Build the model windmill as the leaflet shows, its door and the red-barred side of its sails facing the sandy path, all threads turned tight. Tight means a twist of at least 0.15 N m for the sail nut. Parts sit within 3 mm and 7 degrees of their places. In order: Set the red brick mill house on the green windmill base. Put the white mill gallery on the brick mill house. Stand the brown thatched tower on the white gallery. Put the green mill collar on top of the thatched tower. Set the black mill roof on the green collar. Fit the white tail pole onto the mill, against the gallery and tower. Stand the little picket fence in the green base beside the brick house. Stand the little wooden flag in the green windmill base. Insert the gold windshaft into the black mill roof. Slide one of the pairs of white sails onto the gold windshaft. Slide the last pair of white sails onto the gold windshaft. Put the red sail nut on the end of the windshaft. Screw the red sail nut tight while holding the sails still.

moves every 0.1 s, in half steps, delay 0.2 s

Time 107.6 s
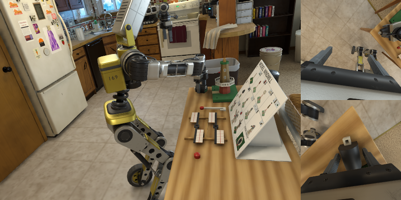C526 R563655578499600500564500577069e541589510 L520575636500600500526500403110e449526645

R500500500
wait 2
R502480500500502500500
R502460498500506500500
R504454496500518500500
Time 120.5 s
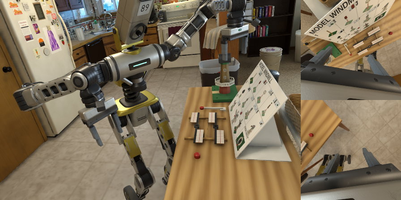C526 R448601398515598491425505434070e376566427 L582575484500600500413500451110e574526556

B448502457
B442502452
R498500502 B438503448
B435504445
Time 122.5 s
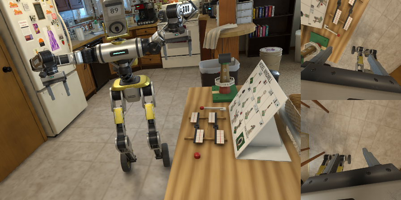C526 R364601505509598485402505479070e316566567 L523575514500600500400500500110e551526581

L508516500500492500495
L518536502500482500485
L528556502500474500500
L536566502500466500491
L538572504500464500500
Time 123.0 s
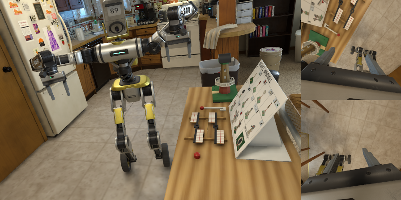C526 R364601505509598485402505479070e316566568 L525578515500600500400500494095e552528581

L538574504500462500490
L538574502500462500500
L540574502500464500490
L540576504500464500500
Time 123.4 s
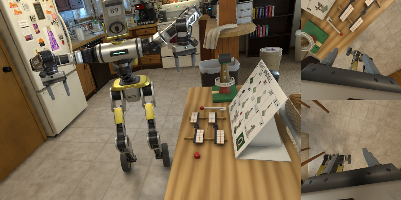C526 R364601505509598485402505479070e316566568 L533594515500600500405500468076e557534583

L538576504498462498491
L538574502498462498500
L538572502500464500490
L540574502500462500500
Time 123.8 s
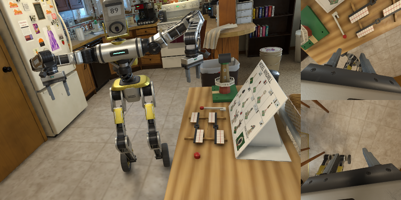C526 R364601505509598485402505479070e316566568 L541608515500600500416500445057e561541584

L538574502500462500490
L538574504500464500500
L540574504500464500491
L538572502498464500500
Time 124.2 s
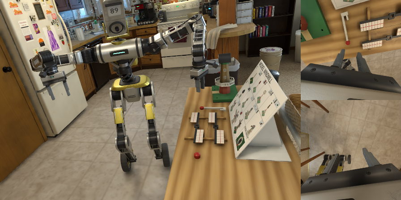C526 R364601505509598485402505479070e316566568 L550627516500600500438500422037e563547582

L534566502498466498496
L526552502500474498500
L520536500500482500500
L510518500500490500500
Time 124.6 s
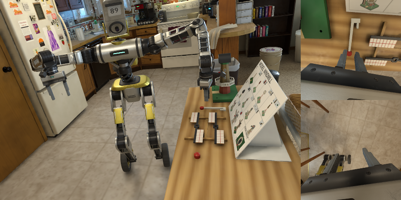C526 R364601505509598485402505479070e316566568 L558642516500600500461500408024e564553579

hold
hold
hold
hold
